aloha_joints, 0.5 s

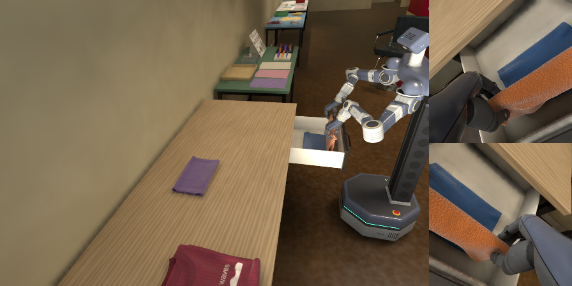R joints 44 76 -98 118 49 -83 76, 412 -119 810, -19 0 -98, 98 0 -19, 7, tips 18 36 124, 22 59 126, 3 57 125, -12 52 122, -28 53 109. L joints 48 77 -99 118 50 -81 74, 413 135 810, -20 0 -98, -98 -1 20, 7, tips 16 -37 124, 22 -59 125, 4 -59 124, -12 -54 122, -28 -56 109. Torso joints 482. Base. Camera 618 1806 1801, 30 -79 -54, -95 -30 -9
[0.829, 1.342, -1.720, 2.056, 0.869, -1.417, 1.290, 0.08, 0.016, -0.037, 0.124, 0.022, -0.059, 0.125, 0.004, -0.059, 0.124, -0.012, -0.054, 0.122, -0.028, -0.056, 0.109, 0.771, 1.333, -1.714, 2.051, 0.855, -1.443, 1.333, 0.07, 0.018, 0.036, 0.124, 0.022, 0.059, 0.126, 0.003, 0.057, 0.125, -0.012, 0.052, 0.122, -0.028, 0.053, 0.109, 0.482, 0.000, 0.000, 0.000]

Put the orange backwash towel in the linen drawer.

[0.795, 1.311, -1.748, 1.922, 0.900, -1.355, 1.219, 0.00, 0.017, -0.057, 0.116, 0.020, -0.048, 0.121, 0.005, -0.054, 0.123, -0.012, -0.054, 0.122, -0.028, -0.056, 0.109, 0.743, 1.293, -1.733, 1.912, 0.885, -1.385, 1.249, 0.00, 0.018, 0.059, 0.115, 0.021, 0.046, 0.121, 0.004, 0.051, 0.123, -0.012, 0.051, 0.122, -0.028, 0.053, 0.109, 0.483, 0.000, 0.000, 0.000]
